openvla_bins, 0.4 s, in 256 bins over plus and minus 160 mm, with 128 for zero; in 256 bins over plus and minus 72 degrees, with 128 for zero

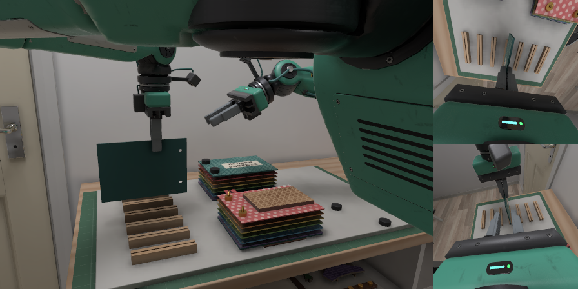R -9 -59 725, -85 50 -19, -34 -24 91, 24. L -135 1 692, -3 96 27, 33 26 -91, 2. Base. Camera 1211, 2 -97 -26

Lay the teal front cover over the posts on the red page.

128 128 128 128 128 128 56 118 98 113 128 128 128 0 128 128 128
